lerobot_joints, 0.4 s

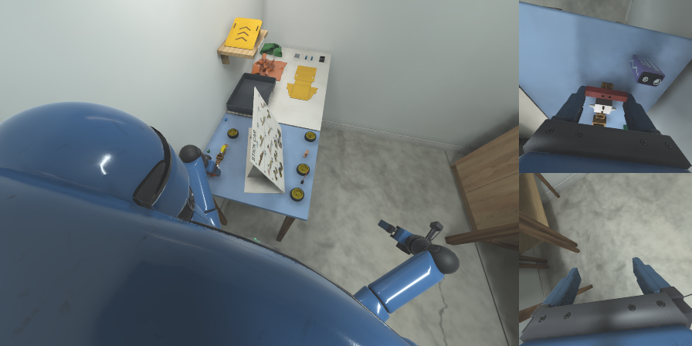R joints 29 0 106 23 -81 153, 511 -361 816, 54 13 -83, 2 -99 -14, 94. L joints 49 -6 120 9 -101 -32, 340 463 826, 26 7 -96, -25 97 0, 67. Torso joints 646. Base. Camera 88 35 1556, 43 26 -86, 52 -86 0
{"right_j1.pos": 29.4, "right_j2.pos": 0.4, "right_j3.pos": 105.8, "right_j4.pos": 22.7, "right_j5.pos": -80.6, "right_j6.pos": 153.3, "right_grip.pos": 100, "left_j1.pos": 49.0, "left_j2.pos": -5.6, "left_j3.pos": 119.7, "left_j4.pos": 9.0, "left_j5.pos": -100.7, "left_j6.pos": -31.6, "left_grip.pos": 72, "t1.pos": 646.3, "forward.pos": 0.0, "left.pos": 0.0, "turn_left.pos": 0.0}

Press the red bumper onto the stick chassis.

{"right_j1.pos": 29.4, "right_j2.pos": 0.4, "right_j3.pos": 105.8, "right_j4.pos": 22.7, "right_j5.pos": -80.6, "right_j6.pos": 153.3, "right_grip.pos": 100, "left_j1.pos": 49.1, "left_j2.pos": -6.0, "left_j3.pos": 119.5, "left_j4.pos": 9.0, "left_j5.pos": -100.2, "left_j6.pos": -31.7, "left_grip.pos": 61, "t1.pos": 646.4, "forward.pos": 0.1, "left.pos": 0.0, "turn_left.pos": 0.0}
